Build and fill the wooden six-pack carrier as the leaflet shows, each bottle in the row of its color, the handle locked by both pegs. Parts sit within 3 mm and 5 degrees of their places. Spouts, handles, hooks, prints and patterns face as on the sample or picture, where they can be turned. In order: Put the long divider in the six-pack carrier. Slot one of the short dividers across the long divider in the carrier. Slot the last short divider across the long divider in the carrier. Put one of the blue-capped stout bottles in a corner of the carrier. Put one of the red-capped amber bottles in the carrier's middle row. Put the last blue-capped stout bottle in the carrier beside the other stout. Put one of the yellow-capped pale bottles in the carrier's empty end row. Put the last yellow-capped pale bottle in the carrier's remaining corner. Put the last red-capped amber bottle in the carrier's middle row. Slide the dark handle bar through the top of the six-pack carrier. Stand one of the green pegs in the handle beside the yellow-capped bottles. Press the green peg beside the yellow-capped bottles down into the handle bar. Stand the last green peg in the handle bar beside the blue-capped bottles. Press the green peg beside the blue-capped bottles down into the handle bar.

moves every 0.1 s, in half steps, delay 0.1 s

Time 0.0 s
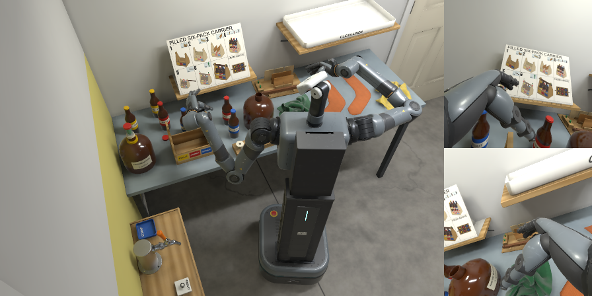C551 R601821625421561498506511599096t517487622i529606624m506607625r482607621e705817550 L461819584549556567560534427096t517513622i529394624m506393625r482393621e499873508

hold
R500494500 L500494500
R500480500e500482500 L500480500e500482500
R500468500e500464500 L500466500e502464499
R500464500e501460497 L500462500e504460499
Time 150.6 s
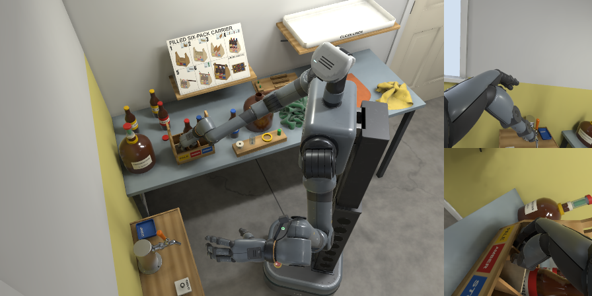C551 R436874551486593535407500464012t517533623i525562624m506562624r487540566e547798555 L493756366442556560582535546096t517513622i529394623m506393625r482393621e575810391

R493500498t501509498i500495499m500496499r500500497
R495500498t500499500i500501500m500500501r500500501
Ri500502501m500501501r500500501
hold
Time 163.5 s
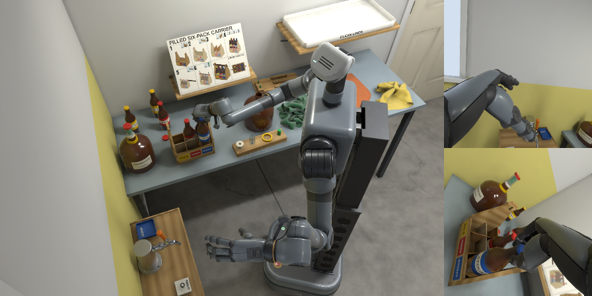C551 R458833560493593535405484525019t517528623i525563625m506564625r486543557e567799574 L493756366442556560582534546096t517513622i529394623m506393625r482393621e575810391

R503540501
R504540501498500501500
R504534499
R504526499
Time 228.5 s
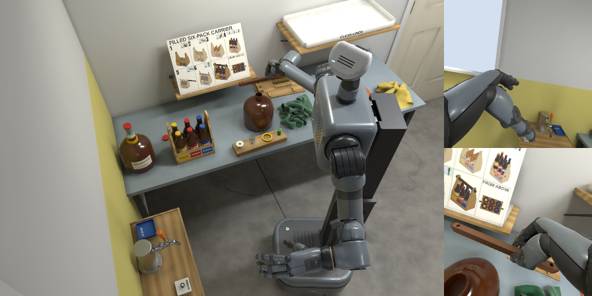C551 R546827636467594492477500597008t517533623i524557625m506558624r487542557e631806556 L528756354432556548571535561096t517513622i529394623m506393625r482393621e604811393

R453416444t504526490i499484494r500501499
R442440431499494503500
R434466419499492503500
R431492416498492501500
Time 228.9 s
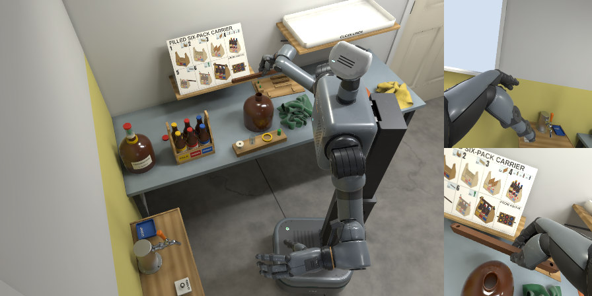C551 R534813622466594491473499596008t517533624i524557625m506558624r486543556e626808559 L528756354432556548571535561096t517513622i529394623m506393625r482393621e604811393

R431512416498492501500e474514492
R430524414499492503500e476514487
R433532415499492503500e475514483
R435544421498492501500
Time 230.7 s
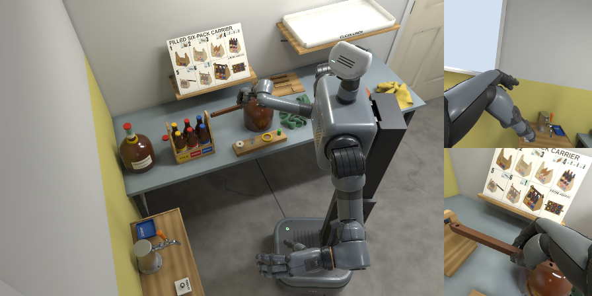C551 R507836589466593488465499594008t517533624i524557625m506558625r486543556e617814548 L528756354432556548571535561096t517513622i529394623m506393625r482393621e604811393

R490498497503502501500
R493498498
hold
hold
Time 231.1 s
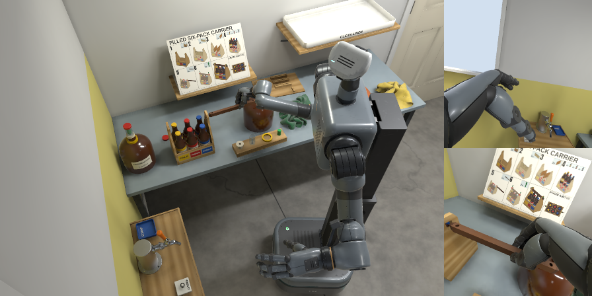C551 R506836589466593490466498594008t517533624i524557625m506558625r486543556e616815548 L528756353432556548571534561096t517513622i529394623m506393625r482393621e604811393

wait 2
R497502499
R493504498t505526490i499483493e496500506
R488504496e492500507
R488502496
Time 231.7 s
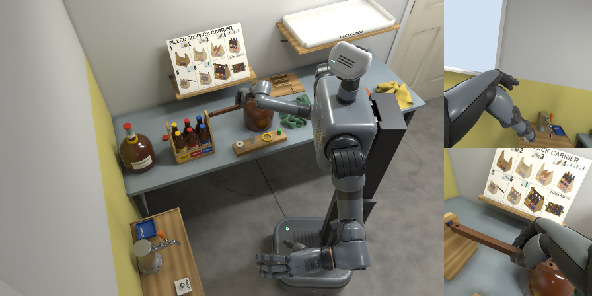C551 R505836588466593489465498594008t517533624i524557625m506557625r486543556e615815549 L528756353432556548571534561096t517513622i529394623m506393625r482393621e604811393

R488500496
R486498496
R488498496
R492500496
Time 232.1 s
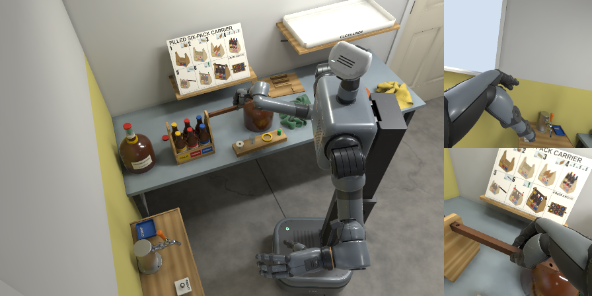C551 R502836587466593489465498594008t517533624i524557625m506557625r486543556e612815549 L528756353432556548571535561096t517513622i529394623m506393625r482393621e604811393

hold
hold
hold
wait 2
R488500496
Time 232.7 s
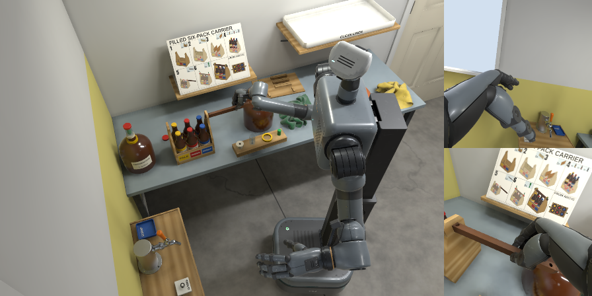C551 R502836587466593489465498594008t517533624i524557625m506557625r486543556e612815549 L528756353432556548571534561096t517513622i529394623m506393625r482393621e604811393

R476498491
R461498486
R449500482502502499500
R444500479e447502512
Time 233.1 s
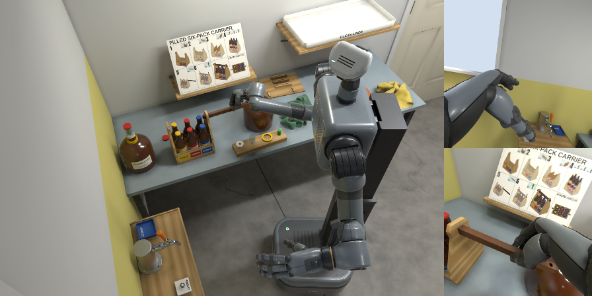C551 R495836585466593490465498594008t517533624i524557625m506557625r486543556e604816549 L528756353432556548571535561096t517513622i529394623m506393625r482393621e604811393

R443498477e450500520
R444498479500500500500e447500512
R444498479e446498502
R444496479
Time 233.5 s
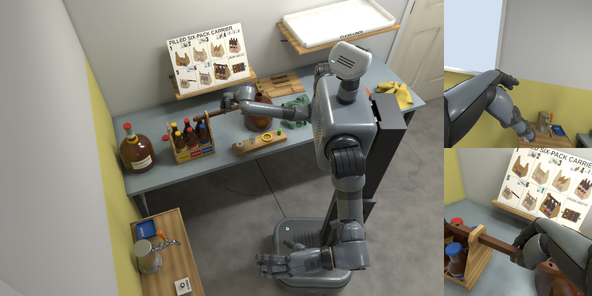C551 R483836580466594491466497594008t517532624i524557625m506557625r486543556e593816551 L528756354432556548571535561096t517513622i529394623m506393625r482393621e604811393

R449498480
R458500483
R471500489500500500500
R485498494
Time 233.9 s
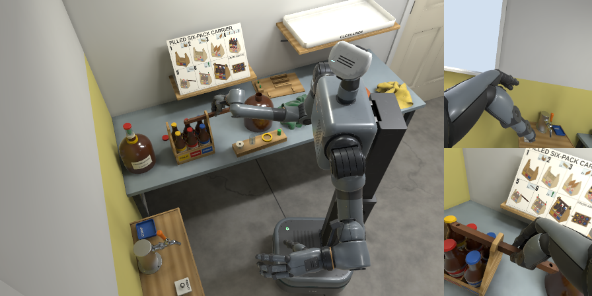C551 R474836576466594491466497594008t517532624i524557625m506557625r486543556e586816551 L528756353432556548571534561096t517513622i529394623m506393625r482393621e604811393

hold
hold
hold
hold
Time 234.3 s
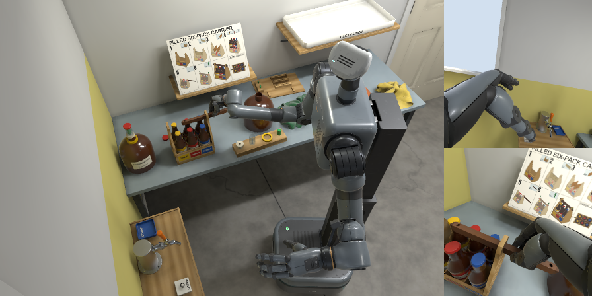C551 R472836576466594491466497594008t517532624i524557625m506557625r486543556e584815550 L528756353432556548571534561096t517513622i529394623m506393625r482393621e604811393

Rt503520494i499487495m500493497
Rt501507498i500495498m500498499
Rt500499500i500501500m500501500
Rt500499500i500501500
Rt500499500i500502500m500502500
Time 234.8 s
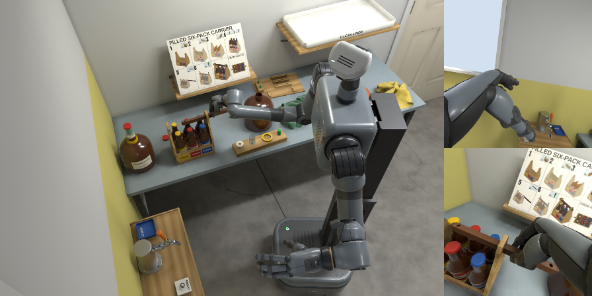C551 R472836576466594491466497594012t517530624i525558625m506559625r486543556e584815550 L528756353432556548571534561096t517513622i529394623m506393625r482393621e604811393

Rt500498500i500502500m500502500
Rt500495500i501507500m500506500r500499502
Rt500493500i501510500m500509500r500499505
Rt500496500i501507500r500499505
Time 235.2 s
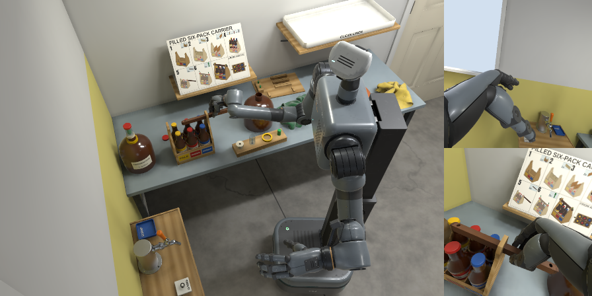C551 R472836576466594491466497594017t517528624i525562625m506561625r486543556e584815550 L528756353432556548571534561096t517513622i529394623m506393625r482393621e604811393

Rt500499500r500499505
Rr500499505
Rr500499505
hold
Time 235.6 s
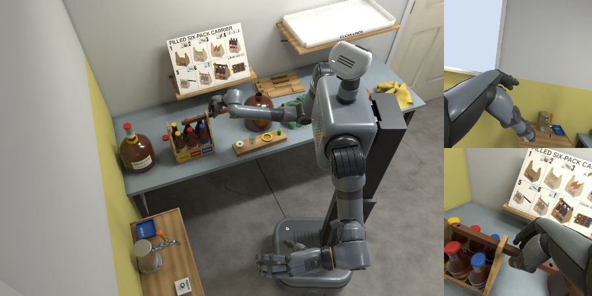C551 R472836576466594491466497594028t517524624i525569625m506569625r487541564e584815550 L528756353432556548571534561096t517513622i529394623m506393625r482393621e604811393

hold
hold
R500490500
R500474500t500498500i500503500m500502500
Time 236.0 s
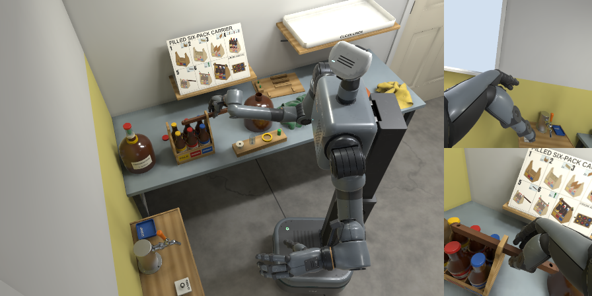C551 R472836576466594491466497594028t517524624i525569625m506569625r487541566e584815550 L528756353432556548571534561096t517513622i529394623m506393625r482393621e604811393

R500454500
R495442498
R471452489499498498500i500500499
R443470477
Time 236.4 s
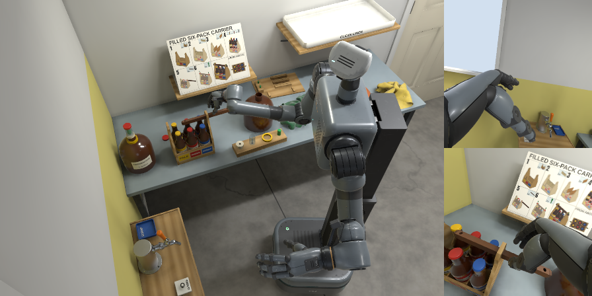C551 R471826575466594491466497594032t517523624i526571625m506571625r487541566e578814551 L528756353432556548571535561096t517513622i529394623m506393625r482393621e604811393

R426486471497498497500e427478498
R421498468e428476495
R424510471497500499500e438476492
R436516474
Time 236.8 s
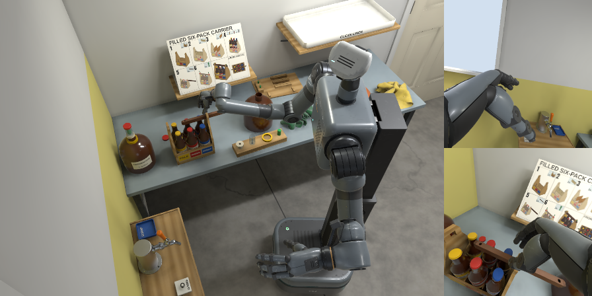C551 R455823569468594489465499594032t517523624i526571624m506571625r487541566e563809549 L528756353432556548571534561096t517513622i529394623m506393625r482393621e604811393

R463520485498498501500
R487524494
R500516500
R501506502
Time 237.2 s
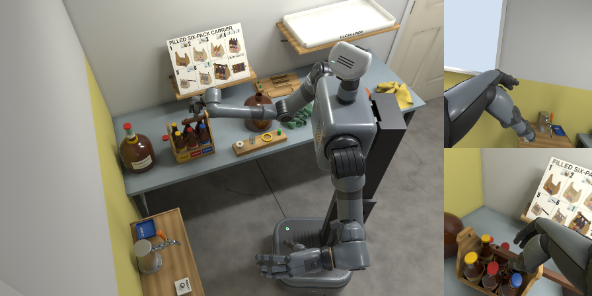C551 R448827566469594488464500593032t517523624i526571624m506571625r487541566e559808548 L528756353432556548571534561096t517513622i529394623m506393625r482393621e604811393

hold
R500500500
hold
hold
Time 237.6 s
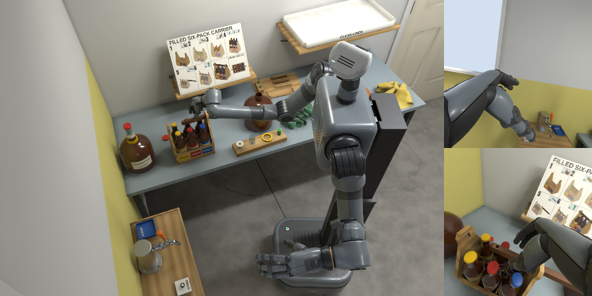C551 R448828566468594488464500593032t517523624i526571624m506571625r487541566e560808548 L528756353432556548571534561096t517513622i529394623m506393625r482393621e604811393

hold
R498506501500502500500t500507499i500496500m500494499
R498514501500504500500
R498526501t500506500i500496500m500495500
R498534501501502502500t500503500i500496500m500496500e508502510
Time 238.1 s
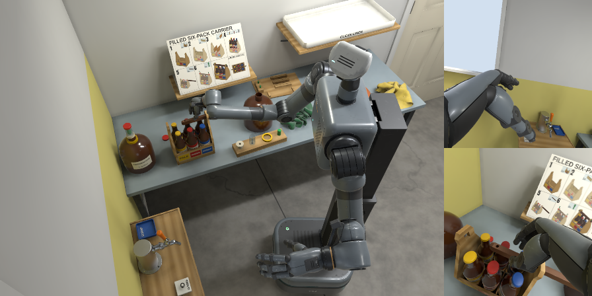C551 R448830566468594488465500594023t517527623i525568624m506566624r487541566e560808548 L528756353432556548571535561096t517513622i529394623m506393625r482393621e604811393

R501528502t500503500i500496500m500496500e508502512
R501520502t500504500i500496500m500495500e505500507
Rt500504500i500496500m500495500
Rt500504500i500496500m500495500
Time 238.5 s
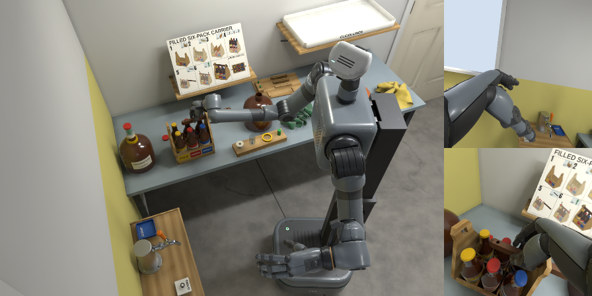C551 R448836566467594489466499594013t517532624i525563624m506561625r487541566e561808549 L528756354432556548571535561096t517513622i529394623m506393625r482393621e604810393

Rt500499500i500496500m500501500
Ri500495500
Rt500506499i500499500m500496499
Rt502517495i500495498m500491497r500500498
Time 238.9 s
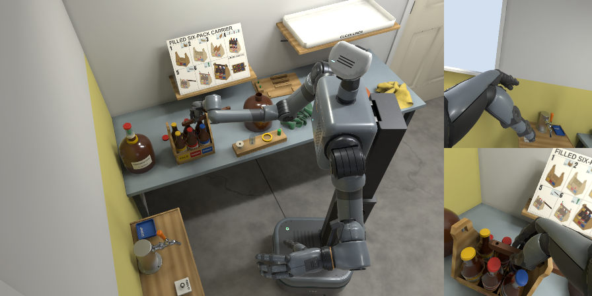C551 R448836566467594489466499594013t517531624i525559625m506561625r487541566e561808549 L528756353432556548571534561096t517513622i529394623m506393625r482393621e604811393

Rt503526491i499491496m500488495r500500497
Rt503527489i499488495m500487494
Ri499487495m500486493r500500497
Rr500500497
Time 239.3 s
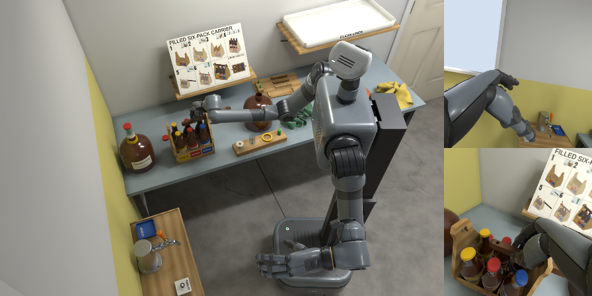C551 R448836566467594489466499594008t517534623i525559624m506559625r487541564e561808549 L528756353432556548571534561096t517513622i529394623m506393625r482393621e604811393

R500500500r500500497
R492500496r500500497
R480500492501500502500
R468498488501500504500r500501497
